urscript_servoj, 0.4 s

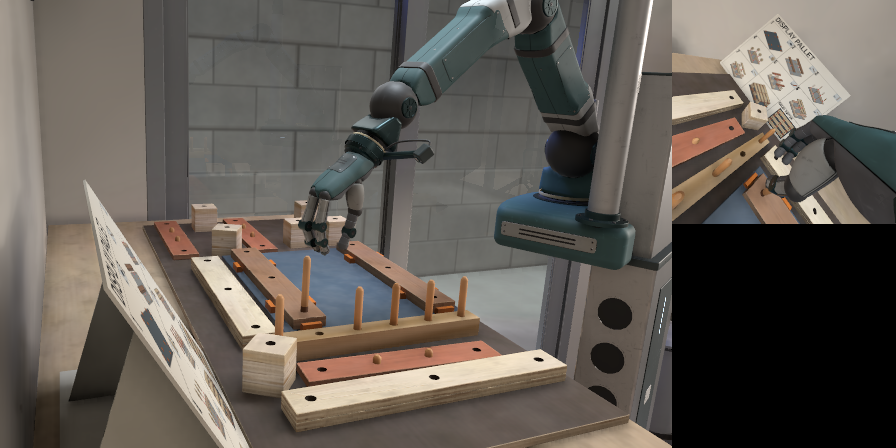R joints -76 32 94 15 -1, 203 622 164, 2 2 -100, 23 97 2, 26, tips 15 26 124, 24 68 125, 6 68 125. Torso joints 600. Base. Camera -357 1334 414, 60 -77 -24, -78 -62 5
servoj([-1.3223, 0.5643, 1.6435, 0.2670, -0.0177])
rq_move(185)
set_thumb([0.015, 0.026, 0.124])
set_index([0.024, 0.068, 0.125])
set_middle([0.006, 0.068, 0.125])
set_torso([0.600])
set_base([0.000, 0.000, 0.0000])

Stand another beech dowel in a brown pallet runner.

servoj([-1.4074, 0.6196, 1.6923, 0.1844, -0.0040])
rq_move(184)
set_thumb([0.015, 0.026, 0.125])
set_base([0.000, 0.000, -0.0003])
